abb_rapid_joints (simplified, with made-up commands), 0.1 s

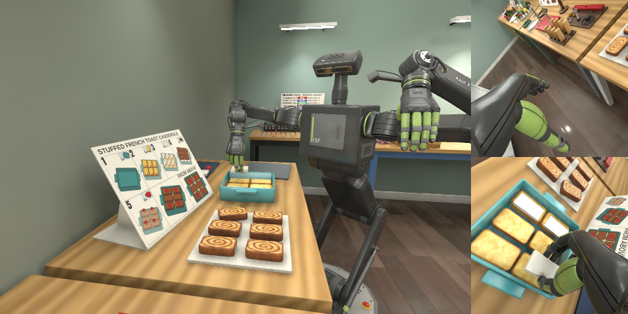R joints 110 66 -109 122 92 -62 12, 396 -226 954, -17 -16 -97, 70 67 -23, 34, tips 15 22 125, 24 71 125, 6 71 126, -10 40 65, -22 39 58. L joints 107 82 -63 128 83 -109 63, 352 370 1140, 1 0 -100, -91 -42 -1, 96, tips 15 12 123, 21 -106 124, 4 -106 125, -13 -107 122, -28 -104 102. Torso joints 388. Base. Camera 1073 588 1247, -61 -76 -23, -78 63 0
T_ROB_R: MoveAbsJ [110.2,66.3,-109.0,122.1,92.0,-62.3,11.6], v10, fine, tool0;
T_ROB_R: g_MoveTo 33.5;
T_ROB_R: Set_thumb [14.8,22.4,124.8];
T_ROB_R: Set_index [24.0,70.8,125.0];
T_ROB_R: Set_middle [6.3,71.0,125.6];
T_ROB_R: Set_ring [-9.9,40.4,64.8];
T_ROB_R: Set_little [-21.6,39.2,58.2];
T_ROB_L: MoveAbsJ [106.6,82.4,-62.6,127.9,83.0,-108.7,63.0], v10, fine, tool0;
T_ROB_L: g_MoveTo 96.0;
T_ROB_L: Set_thumb [15.0,12.0,123.1];
T_ROB_L: Set_index [21.1,-105.7,124.2];
T_ROB_L: Set_middle [4.0,-106.2,125.3];
T_ROB_L: Set_ring [-12.5,-106.9,121.5];
T_ROB_L: Set_little [-28.1,-104.4,102.2];
Set_torso [387.8];
Set_base [0.0,0.0,0.0];

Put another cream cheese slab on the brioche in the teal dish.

T_ROB_R: MoveAbsJ [108.5,66.4,-109.6,122.2,90.1,-60.8,11.9], v80, fine, tool0;
T_ROB_R: g_MoveTo 31.2;
T_ROB_R: Set_thumb [14.8,24.3,124.5];
T_ROB_R: Set_index [23.8,70.5,125.7];
T_ROB_R: Set_middle [6.3,70.4,125.3];
T_ROB_R: Set_ring [-9.9,40.4,65.0];
T_ROB_R: Set_little [-20.7,39.2,58.0];
